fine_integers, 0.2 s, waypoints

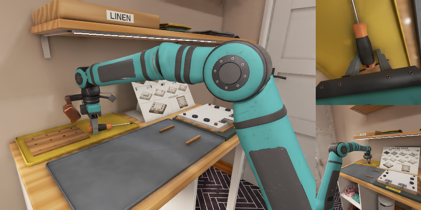R 658 559 16, -1 0 -100, -95 -32 1, 41. Base. Camera -92 430 352, 94 -18 -30, -19 -98 1
65826,55940,1613,25513,-18228,-66,4134,0,0,0

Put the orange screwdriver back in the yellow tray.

65469,55669,3630,25530,-18211,-79,4141,6,-11,-3
